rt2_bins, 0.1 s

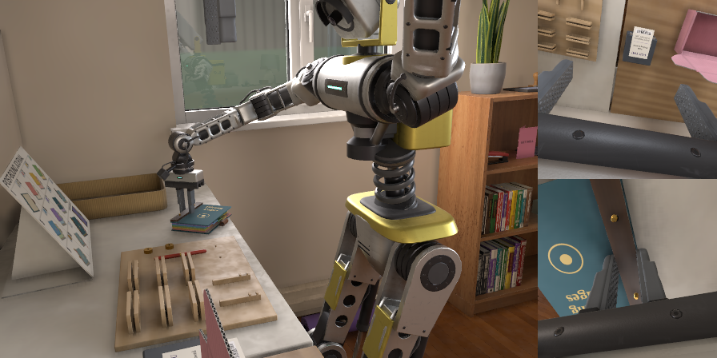R 415 -451 41, 0 0 -100, 82 -57 0, 21. L 391 266 527, 0 0 -100, 0 100 0, 110. Base. Camera 494 909 504, -24 -93 -27, -97 26 -4

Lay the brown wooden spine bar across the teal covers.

0 128 128 128 128 128 128 172 128 128 128 128 128 128 0 128 128 128
